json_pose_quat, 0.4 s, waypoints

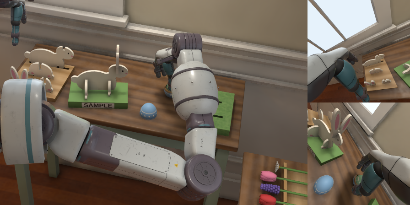R 521 -649 106, 3 -8 -100, 96 27 1, 67, tips 21 15 153, 34 101 155, 9 102 155. L 596 -129 283, 0 0 -100, -100 7 0, 119, tips 22 14 152, 30 -130 154, 6 -130 154. Base. Camera -880 -335 1170, 76 -15 -64, -14 -99 7
{"right": {"position": [0.521, -0.649, 0.106], "rotation": [0.038, 0.606, 0.794, -0.024], "gripper": 0.067, "thumb": [0.021, 0.015, 0.153], "index": [0.034, 0.101, 0.155], "middle": [0.009, 0.102, 0.155]}, "left": {"position": [0.596, -0.129, 0.283], "rotation": [0.001, 0.681, -0.732, 0.000], "gripper": 0.119, "thumb": [0.022, 0.014, 0.152], "index": [0.030, -0.130, 0.154], "middle": [0.006, -0.130, 0.154]}, "base": [0.000, 0.000, 0.000]}

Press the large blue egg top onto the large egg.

{"right": {"position": [0.453, -0.582, 0.084], "rotation": [0.006, 0.607, 0.795, -0.002]}, "left": {"position": [0.595, -0.129, 0.283]}}
